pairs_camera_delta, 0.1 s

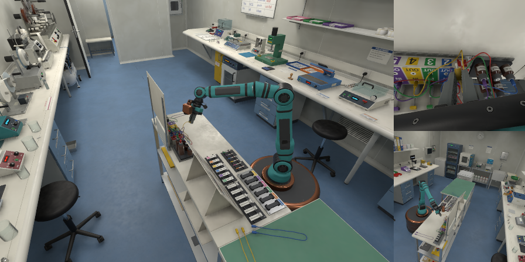R -43 -70 1541, -33 91 24, 72 41 -56, 11. Camera 981, -1 -81 -59

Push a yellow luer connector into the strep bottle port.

position x=+12 y=+35 z=-67 rotation rx=-8.6 ry=+5.7 rz=+17.8 grip=-11
